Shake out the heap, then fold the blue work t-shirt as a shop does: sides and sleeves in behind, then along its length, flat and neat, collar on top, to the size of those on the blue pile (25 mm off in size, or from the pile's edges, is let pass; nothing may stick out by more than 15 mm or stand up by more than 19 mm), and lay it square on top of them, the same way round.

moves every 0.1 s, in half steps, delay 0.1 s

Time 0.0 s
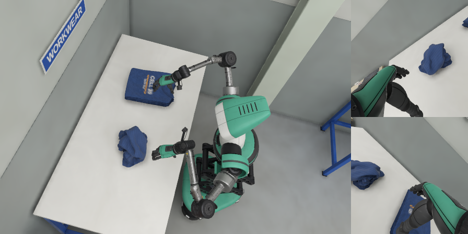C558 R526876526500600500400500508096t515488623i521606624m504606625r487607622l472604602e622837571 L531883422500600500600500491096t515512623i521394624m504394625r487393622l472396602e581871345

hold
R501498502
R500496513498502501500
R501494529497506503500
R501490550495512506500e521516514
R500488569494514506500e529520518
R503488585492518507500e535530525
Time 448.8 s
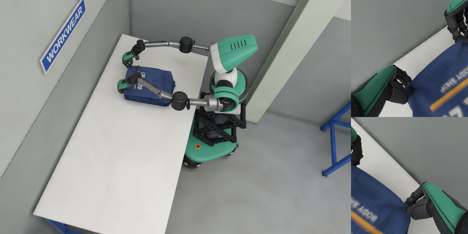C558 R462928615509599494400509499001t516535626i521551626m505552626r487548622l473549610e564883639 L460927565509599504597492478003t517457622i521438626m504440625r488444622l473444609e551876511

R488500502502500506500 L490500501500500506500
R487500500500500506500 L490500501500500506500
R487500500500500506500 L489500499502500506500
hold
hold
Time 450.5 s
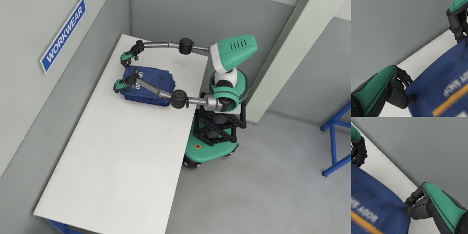C558 R458928615504600494400504499001t516535626i521551626m505552626r487548622l473549610e564882636 L455928566505600505597497478029t515476625i521432626m504432625r488432621l473431609e551879516

Lm500496500r500496500
L500492500t500506499i500497500m500497500r500497500l500497500
L499476498
L497462499t501502500l500498500
L500456500t501496501
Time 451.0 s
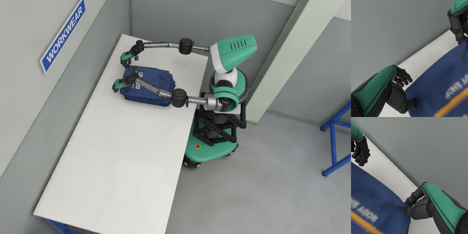C558 R458928615504600494400504499001t516535626i521551626m505552626r487548622l473549610e564882636 L454927566505600505597497478045t514486623i521427626m504426626r488426621l473424610e551878518

L504456501t501494501
L512458498e502470480
L514468498t500497500
L510482499
R500500500
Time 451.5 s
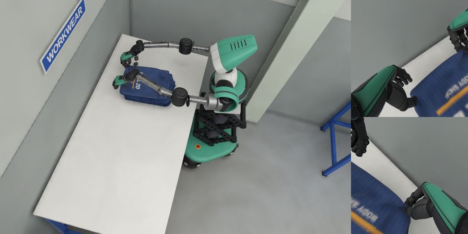C558 R458928615504600494400504499001t516535626i521551626m505552626r487548622l473549610e564882636 L455917565504600505598497478040t515481624i521426626m504426626r488425621l472423609e551872516

hold
L500500500
hold
Lt500501500i500499500m500499500r500499500l500499500
L518490498t500502500i500497500m500497500r500497500l500497500
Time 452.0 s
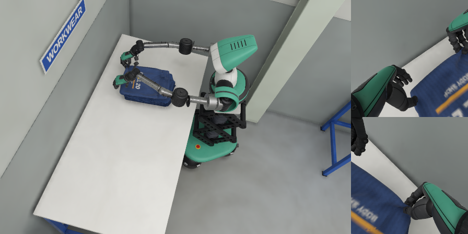C558 R458928615504600494400504499001t516535626i521551626m505552626r487548622l473549610e564882636 L456917565505600505597497478040t515481624i521426626m504426626r488425621l472423609e551872515

L542478495499502498500
L566468490499502496500t500502500
L578468488501502496500
L587470490501502496500
L587470490500502494500e529470430
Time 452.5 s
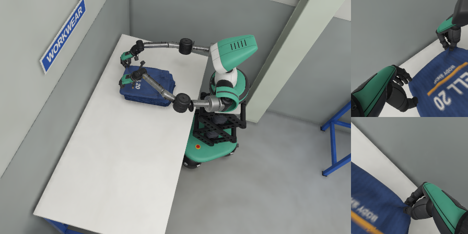C558 R458928615504600494400504499001t516535626i521551626m505552626r487548622l473549610e564882636 L469912563506600505597495477045t515483624i521423626m504423626r488423621l472420610e554867501

L587470490e529470439
L587470490500502494500e529476445
L585474490500504494500e530484447
L583472491e528484456
L580480494498502494500e527488460
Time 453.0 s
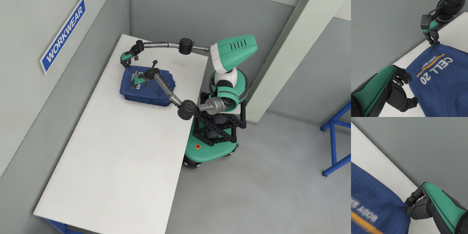C558 R458928616504600494400504499001t516535626i521551626m505552626r487548622l473549610e564882636 L490905561510599505597492475045t515483624i521423626m504423626r488423621l472420610e561861485

L577488497498502492500e522490470
L571492499497504490500
L567496500499504490500
L567498500499502490500
L568498502497502490500
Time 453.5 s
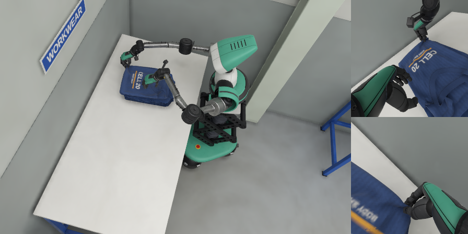C558 R458928616504600494400504499001t516535626i521551626m505552626r487548622l473549610e564882636 L509903560516599503595486473045t515483624i521423626m504423626r488423621l472420610e567859477

L568498502497502490500
L568498502497504490500e516490485
L567498500497504490500
L567498500497504490500
L549498502
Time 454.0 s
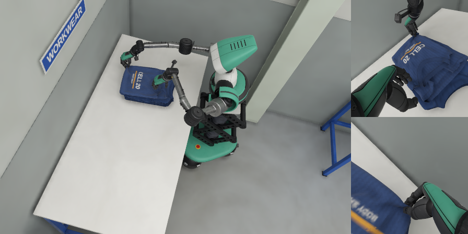C558 R458928615504600494400504499001t516535626i521551626m505552626r487548622l473549610e564883636 L526903560523597500593478472045t515483624i521423626m504423626r488423621l472420610e571858473

hold
L504500501
hold
L500500500
hold
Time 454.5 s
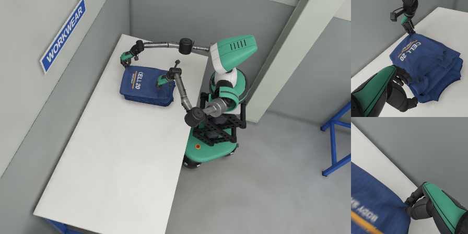C558 R458928615504600494400504499001t516535626i521551626m505552626r487548622l473549610e564883636 L530903560525597500593476471045t515483624i521423626m504423626r488423621l472420610e572858472

R506500500
R510502499t503537483i498481491m499490495
R513504500t502526490i499490496m499496497r500503500l499504500
R511504501t500513496i500499499m499499498r501505500l500503499
R508502500t500498498i500508499m500508499r501510500l499512500
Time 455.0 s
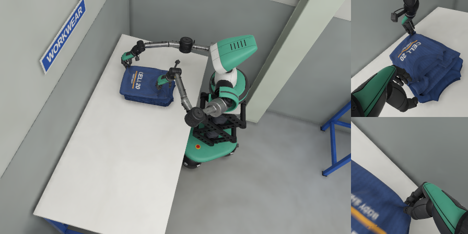C558 R460929615503600495400503499002t515536626i521553626m504553626r487550622l473551610e564884641 L530903560525597500593476471045t515483624i521423626m504423626r488423621l472420610e572858472

Rt500491498i499514499m500512499r500514500l500515500
Rt499490498i499516499m501513499r500509499l500513500
Ri500509499m501508500r500507500
Rt500498501i500501500m500502501l500503500
Rt500497501i500501500m500502501r500506501l500506500
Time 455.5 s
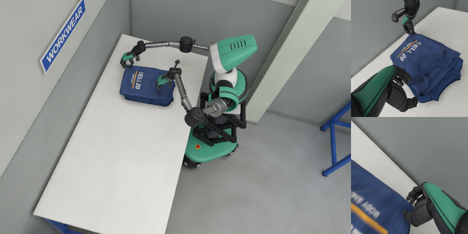C558 R461929615504600494400503499026t515527623i521569625m504567625r488564621l472566609e565884642 L530903560525597500593476471045t515483624i521423626m504423626r488423621l472420610e572858472

Ri500501500r500505500
Ri500501500
hold
Rt500497500i500502500m500503499r500503500l500502500
hold
Rt500498500m500502500
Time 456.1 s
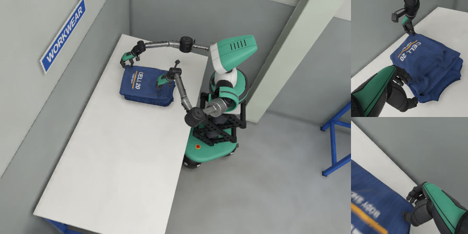C558 R461929615504600494400503499030t515524624i521570625m504569626r487570621l472572609e565884642 L530903560525597500593476471045t515483624i521423626m504423626r488423621l472420610e572858472

hold
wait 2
R500494500t500497500i500503500m500503500r500503500l500503500
R500480500501502502500
R502464499499502503500r500502500l500503500
R503458501
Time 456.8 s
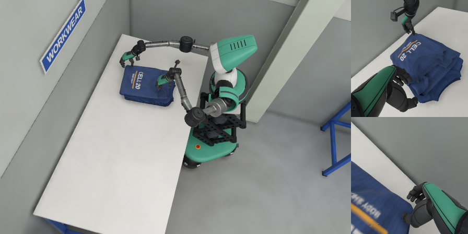C558 R461927615503600495400503500039t515520624i521574625m504574625r487575622l472576609e565884643 L530903560525597500593476471045t515483624i521423626m504423626r488423621l472420610e572858472

R504458501497500503500
R511458503499502504500e506484527
R516464503499502504500e509484535
R511478501
R506494500
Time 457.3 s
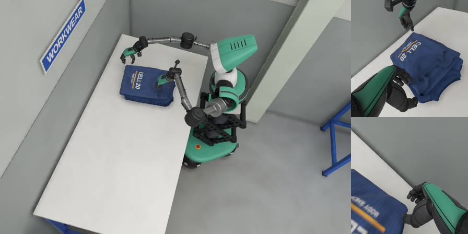C558 R463917616500600493400500501040t514520624i521574625m504575625r487575622l472577609e566880648 L530903560525597500593476471045t515483624i521423626m504423626r488423621l472420610e572858472

hold
hold
hold
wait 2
R499498498
hold
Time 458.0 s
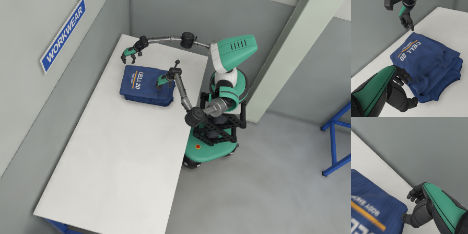C558 R463917616500600493400500501040t514520624i521574625m504575625r487575622l472577609e567880649 L530903560525597500593476471045t515483624i521423626m504423626r488423621l472420610e572858472

hold
hold
R526486502499498498500t501497500i500503500m500502500r500503500l500502500
R551474503501498496500
R571468507500498494500i500502500r500502500l500502500
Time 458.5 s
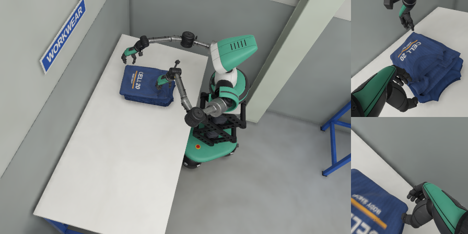C558 R466915615501600493400501500042t515518624i521576625m504576626r487576622l472578609e567880650 L530904560525597500593476471045t515483624i521423626m504423626r488423621l472420610e572858472

R580470507500498492500t500499500
R584474507500498492500
R586474507500496492500e536490562
R586474507
R586472507500498492500
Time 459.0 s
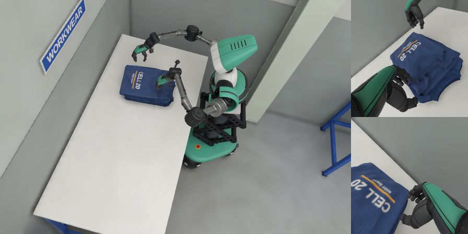C558 R486908617506600493400505498045t515517624i521577625m504576626r487577622l472579609e575879667 L530904560525597500593476471045t515483624i521423626m504423626r488423621l472420610e572858472

R583476504500498492500
R580478502500496492500
R577486499500496492500
R575492498501496489500
R570496495501498489500e524492524
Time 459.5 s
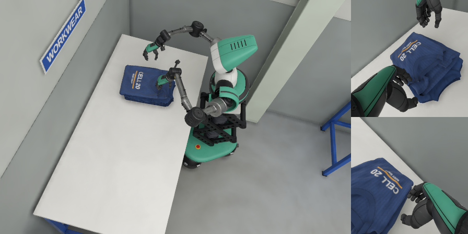C558 R506904617511599493401510496045t515517624i521577625m504576626r487577622l472579609e584878678 L530903560525597500593476471045t515483624i521423626m504423626r488423621l472420610e572858472

R567500494501498489500
R567502494501498489500
R567502492501496489500
R567502492500496492500
R567502492500498492500
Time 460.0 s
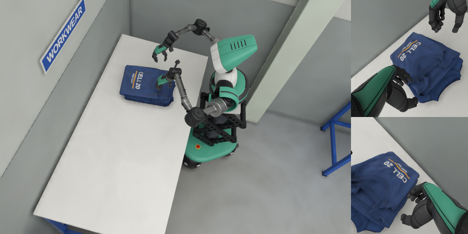C558 R523904616519598494402518494045t515517624i521577625m504576626r487577622l472579609e589877684 L530903560525597500593476471045t515483624i521423626m504423626r488423621l472420610e572858472

R567502494501498491500
R563502493501496491500
R541502496500498494500
hold
hold
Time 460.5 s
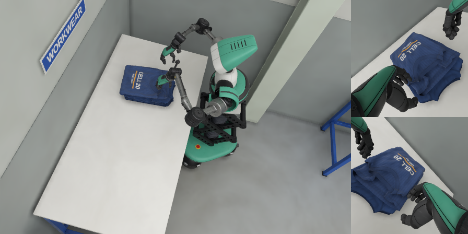C558 R537904615524597495403523492045t515517624i521577625m504576626r487577622l472579609e594877687 L530903560525597500593476471045t515483624i521423626m504423626r488423621l472420610e572858472

hold
hold
hold
L498498501
R496498501 L496500501 B499500500
R492500502 L494500502 B497501500
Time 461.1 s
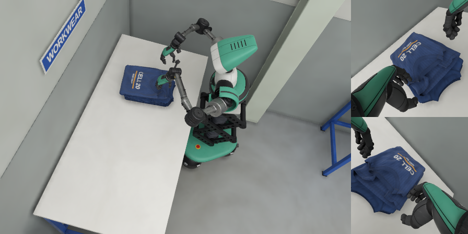C558 R536904615524597495403524492045t515517624i521577625m504576626r487577622l472579609e594877687 L530903560525597500593476471045t515483624i521423626m504423626r488423621l472420610e572858472

R490500503 L492500502 B495501500
R490498503 L490498503 B494502500
R489498504e497494497 L487498504 B493502500
R483500507e497494497 L483498507 B491502500
R481500506e497496497 L481500506 B490502500
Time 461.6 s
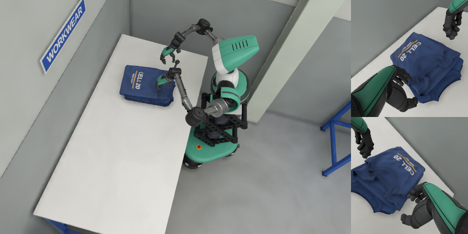C558 R536904614524597495403524492045t515517624i521577625m504576626r487577622l472579609e596877686 L530903560525597500593476471045t515483624i521423626m504423626r488423621l472420610e573858472

R480498508 L480500508 B489502500
R478498509 L478500509 B488503500
R475500508 L475502508 B487503500
R473500508 L474500510 B486504500
R471498509 L471498509 B486503500
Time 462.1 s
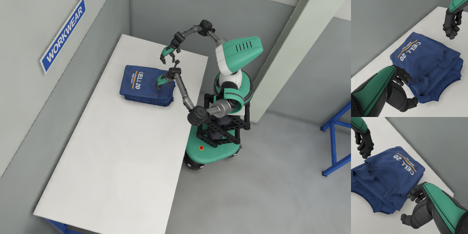C558 R536904615525597495403524492045t515517624i521577625m504576626r487577622l472579609e600877683 L530904560525597499593476471045t515483624i521423626m504423626r488423621l472420610e576858474

R472500511 L470498511 B485503500
R470498511 L468498512 B484503500
R468500512 L466500513 B483504500
R468498512500500500500 L468500510 B483505500
R466498511 L468500510 B482505500
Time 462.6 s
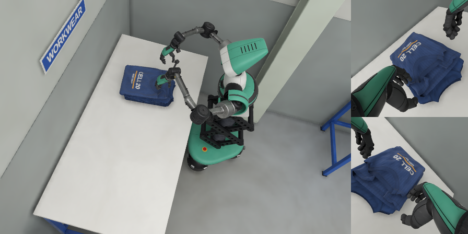C558 R536904615525597495403524492045t515517624i521577625m504576626r487577622l472579609e604877678 L530903560525597499593476471045t515483624i521423626m504423626r488423621l472420610e580858476

R464500511 L466500511 B482504500
R466500513 L466500513 B482504500
R467500514 L465498515500500500500e488494529 B482504500
R464500513 L464500513 B482504500
R466498511e488492487 L466498511 B482504500
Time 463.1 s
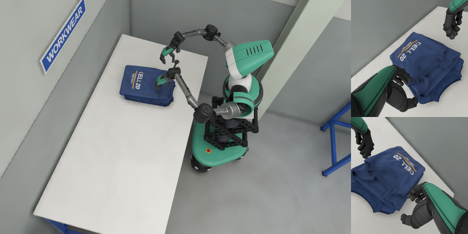C558 R535905615525597495403525492045t515517624i521577625m504576626r487577622l472579609e610877672 L529903560525597499593476471045t515483624i521423626m504423626r488423621l472420610e585858479

R466498513 L466500511 B483504500
R468498512 L466502511 B483504500
R468500510 L468502512 B483504500
R468500512 L468502512 B483504500
R471498509 L471498509 B485504500
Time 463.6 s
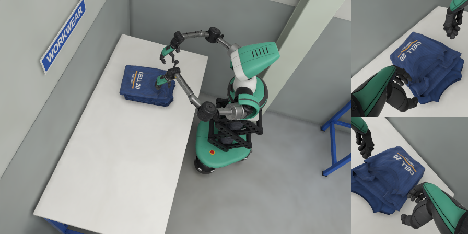C558 R535905615525597495403525492045t515517624i521577625m504576626r487577622l472579609e615876665 L529904560525597500593476471045t515483624i521423626m504423626r488423621l472420610e590859483

R474498510 L471498509 B486503500
R471500509 L471502509 B486503500
R474500510 L474502510 B487503500
R478498509 L480498508 B488503500
R481498506 L481498506 B489503500
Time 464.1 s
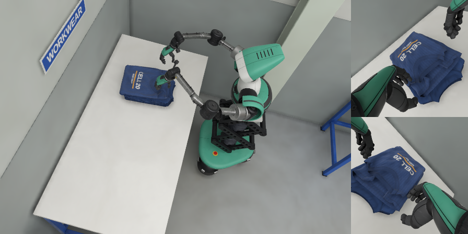C558 R535904615525597495403525492045t515517624i521577625m504576626r487577622l472579609e618876659 L529903560525597500593476471045t515483624i521423626m504423626r488423621l472420610e595860488

R481500506 L481500506 B490502500
R485500507 L483500507 B492502500
R485500507 L485502505 B493501500
R489500505 L489502505 B494502500
R492498502 L492500502500498500500 B496501500
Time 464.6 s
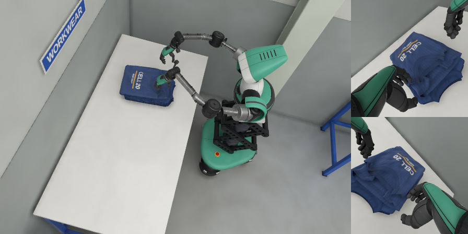C558 R535904615525597495403524492045t515517624i521577625m504576626r487577622l472579609e621875654 L529904560525597500593476471045t515483624i521423626m504423626r488423621l472420610e598861491

R496498499 L496498501 B497501500
L496500501
R499502503
L500498500
hold
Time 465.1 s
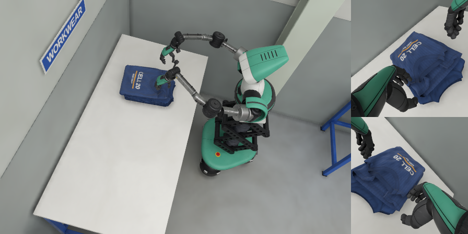C558 R535904615525597495403524492045t515517624i521577625m504576626r487577622l472579609e621875653 L529904560525597500593476472045t515483624i521423626m504423626r488423621l472420610e599862492

hold
hold
R499504498500502513500 L502502499504498511500
R499508498499504523500 L503506501505498524500
R499510498499504530500 L505508503507496529500
R501508496499504530500 L506506505509496529500
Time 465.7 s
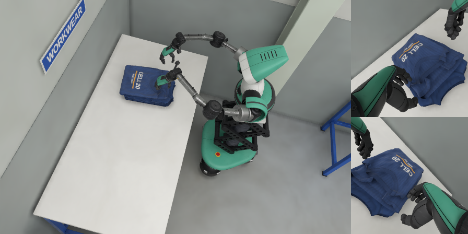C558 R535906615517598495402517493045t515517624i521577625m504576626r487577622l472579609e624877656 L529904560518598502595483472045t515483624i521423626m504423626r488423621l472420610e600861488

R499512496499504530500 L505508503509496529500
R499512496499504530500 L503510501509498529500
R499512496499504530500 L503510501509498529500e514496464
R498512494497504530500 L505510503509496529500
R499512496497502530500 L505508503507496529500
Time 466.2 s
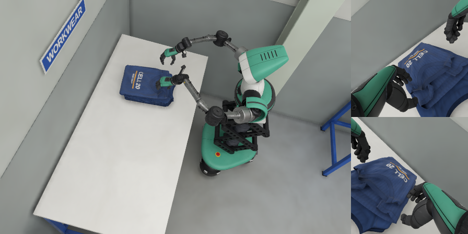C558 R533908614491599494400491496045t515517624i521577625m504576626r487577622l472579609e631882665 L528907561493599509596509475045t515483624i521423626m504423626r488423621l472420610e602862478

R499514496499502530500 L505512503507496529500
R497514499499504530500 L503514503509496529500
R499516496499504530500 L503514501508496527500
R499516498498504528500 L500516500508498525500
R497516499499504525500 L500516500505498524500e500518492
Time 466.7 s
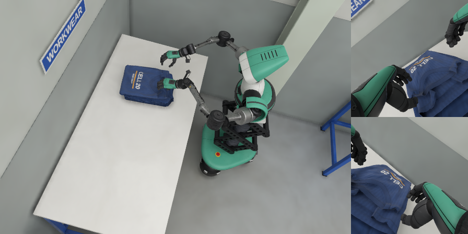C558 R532911612466594493406466499045t515517624i521577625m504576626r487577622l472579609e638887670 L528910562468594515591535479045t515483624i521423626m504423626r488422621l472420610e604864472

R496518501499504523500 L498518501505496522500
R497520503501502523500 L497518499505496522500
R497520503501502523500e514518506 L497520499507496521500
R498520501501502523500 L497520499507498523500
R498520501498504521500 L497520499505498524500
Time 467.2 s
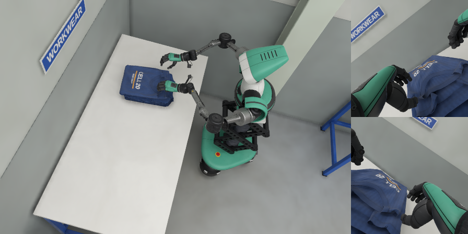C558 R531915613447585493415447502045t515517624i521577625m504576626r487577622l472579609e642893672 L527914562450585518583553484045t515483624i521423626m504423626r488422621l472420610e604870470

R499520503498504521500 L497520497505496522500
R498512501 L500512500
R500504500500500506500
R500498500
hold
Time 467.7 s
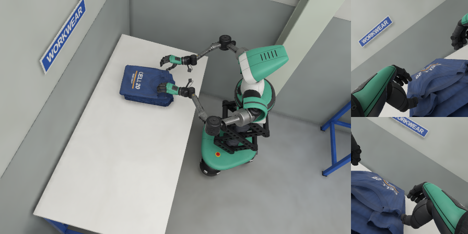C558 R530919613436576494423436504045t515517624i521577625m504576626r487577622l472579609e644898672 L526917562439576520576564487045t515483624i521423626m504423626r488422621l472420610e603876470

hold
hold
hold
R500502500
hold
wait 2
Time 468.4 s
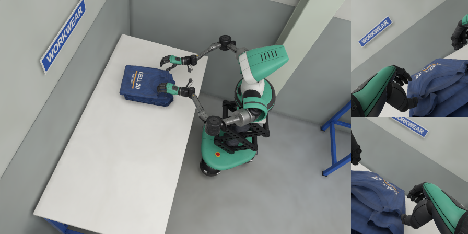C558 R530919613436576494423436504045t515517624i521577625m504576626r487577622l472579609e644898672 L526917562439577520576564487045t515483624i521423626m504423626r488422621l472420610e603876470

R500512500 L501514502
R500526500 L503526503e496508508
R498534501 L503534503
R498528501 L503526503501500502500
R498522501 L503524503
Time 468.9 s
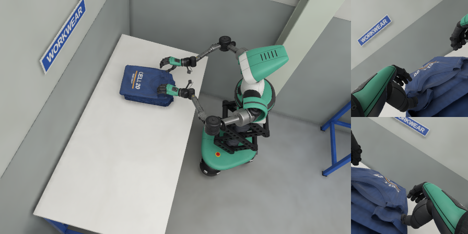C558 R529924613436576494423436503045t515517624i521577625m504576626r487577622l472579609e644900671 L526922562439577520576564487045t515483624i521423626m504423626r488422621l472420610e603878471

R500516500 L503518501
R500514500 L500512500
R502512499 L500510500
hold
hold
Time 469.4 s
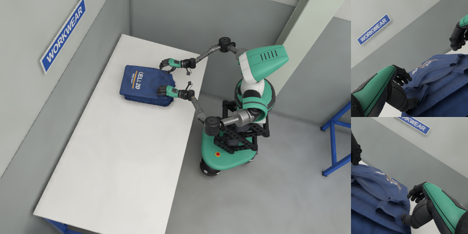C558 R529928613436576494423436504044t515517624i521577625m504576626r487577622l472579609e645903671 L526926563438576520575564487045t515483624i521423626m504423626r488422621l472420610e602881472

hold
R500502500
R500504500t500499500
R501504497 L501500497
R503502495t500498500 L503500495
R503502491 L502500493
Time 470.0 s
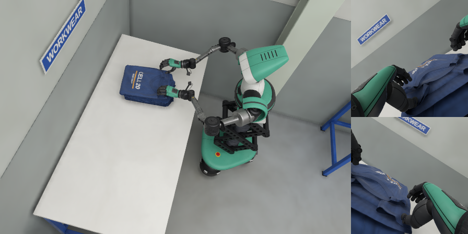C558 R530928613436576494423436504043t515518624i521577625m504576626r487577622l472579609e645903671 L526926562438576520575564487045t515483624i521423626m504423626r488422621l472420610e602881472

R505500490 L501500491
R505500490t500497501 L500500492
R506500492 L500500492
R506500492t501497501 L501500491
R506500492 L501500491
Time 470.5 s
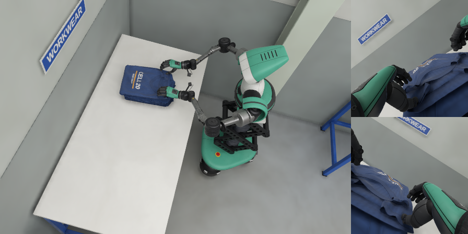C558 R531928611436576494423436503044t514518625i521577625m504576626r487577622l472579609e644903670 L527926561438576520575564487045t515483624i521423626m504423626r488422621l472420610e603881470

R503500491t501496500 L501500491
R503500491t502496500 L502500493t499500501
hold
hold
Lt499501500
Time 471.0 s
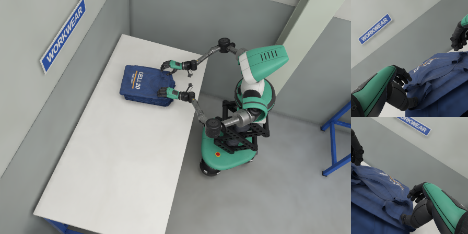C558 R532928609436576494423436503045t515517625i521577625m504576626r487577622l472579609e644904670 L527926559438576520575564487045t515483625i521423626m504423626r488422621l472420610e604881469

hold
L499498498
hold
R500496500
R502492499 L500500500t499501500
R503488497 Lt499501499
R505488496t501500500i500499501m500498500r500498500l500498500
R509490495500494500500t500505500i500496500m500495500r500495500l500495500
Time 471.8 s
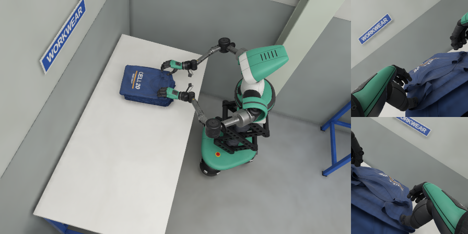C558 R532927609436576494423436503047t516514625i521577625m504576626r487577622l472579609e644903670 L527926559438576520575564487045t515483624i521423626m504423626r488422621l472420610e604881468

R515492493500484500500t499506500i500495500
R520494490500478500500t499506500e518480517
R521498485500478500500t500505499i500497499m500498499r500495500l500495500
R519502486500480500500t500501500i500499500m500498500r500499500l500499500
R517506486500482500500t500503500i500499500m500499500r500496500l500497500
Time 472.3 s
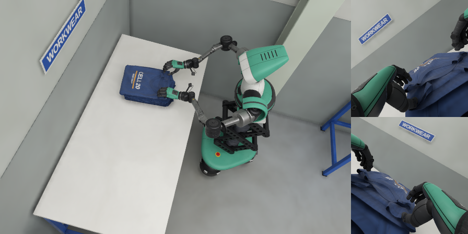C558 R536926606437576485424436493034t515522624i521571625m504571625r487571622l472572609e647900673 L527926559438576520575564487046t515484624i521423626m504423626r488422621l472420610e604881468

R513506488500482500500t501513497i500494499m500497499r500496500l500496500
R510508486500482500500t500502500i500498500m500499500r500499500l501500500
R509508487500482500500t500507498i500496499m500497499r500496500l501496500
R510508486500484500500t499495501i500502501m500501501r500502500l500502500
R506506492500488500500r500502500 Lt500500501
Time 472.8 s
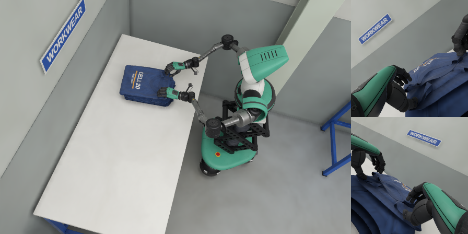C558 R539928602440576476426436481023t516529623i521567624m504568625r487567622l473569609e650899675 L527926559438576520575564487046t515483624i521423626m504423626r488422621l472420610e604881469

R503502497l500503500
hold
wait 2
R500500500500502500500i500499500m500499500r500499500
R502504506498506501500t500502500i500497500m500498500r500495500l500495500
R504506511499508503500t501508499i500496499m500497499
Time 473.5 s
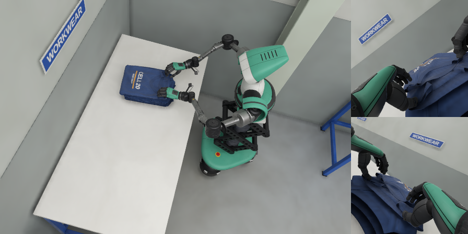C558 R540928601441576474426436478029t515525624i521569625m504569626r487569622l473572609e650899675 L527926559438576520575564487045t515483625i521423626m504423626r488422621l472420610e604881468

R505506515499510503500t500501500i500498500m500497500r500498500l500499500 Lt501501500
R505506515499512504500t500501500i500498500m500499500r500499500l500499500 Lt501501500
R505506515499512504500t501511497i500493498m500496499 Lt500501499
R502508514499512503500t500500501i500498500m500498500 Lt500501499
R493504511501510502500t500503500i500498500m500498500
